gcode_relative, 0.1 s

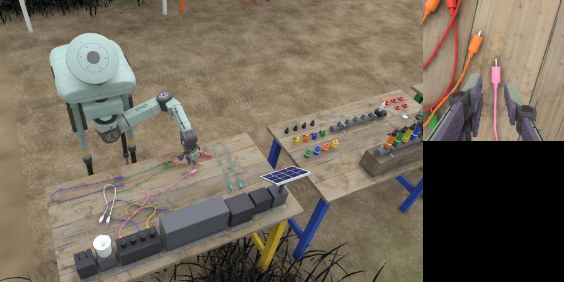R 533 385 910, -10 16 -98, 97 24 -6, 26. Base. Camera 1717 -165 2399, -62 34 -71, 42 91 7

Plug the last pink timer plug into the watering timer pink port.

G91 G1 X-0.3 Y-0.2 Z-5.9
